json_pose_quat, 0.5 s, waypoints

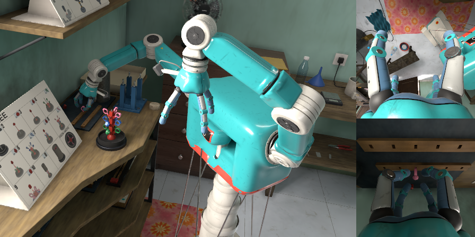R 432 -625 874, 27 -23 -93, 96 10 26, 34, tips 0 -24 123, 25 0 123, 0 23 123, -23 0 123. L 413 204 1260, 0 0 -100, 0 -100 0, 126, tips 0 73 123, 73 0 123, 0 -73 123, -73 0 123. Base. Camera 864 817 1679, -49 -72 -49, -85 51 10
{"right": {"position": [0.432, -0.625, 0.874], "rotation": [0.183, 0.671, 0.718, 0.008], "gripper": 0.034, "thumb": [0.000, -0.024, 0.123], "index": [0.025, 0.000, 0.123], "middle": [0.000, 0.023, 0.123], "ring": [-0.023, 0.000, 0.123]}, "left": {"position": [0.413, 0.204, 1.260], "rotation": [0.001, 1.000, -0.001, -0.001], "gripper": 0.126, "thumb": [0.000, 0.073, 0.123], "index": [0.073, 0.000, 0.123], "middle": [0.000, -0.073, 0.123], "ring": [-0.073, 0.000, 0.123]}, "base": [0.000, 0.000, 0.000]}

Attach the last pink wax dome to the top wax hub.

{"right": {"position": [0.435, -0.628, 0.863], "rotation": [0.184, 0.671, 0.718, 0.008], "gripper": 0.017, "thumb": [0.000, -0.016, 0.123], "index": [0.017, 0.000, 0.123], "middle": [0.000, 0.014, 0.123], "ring": [-0.014, 0.000, 0.123]}}
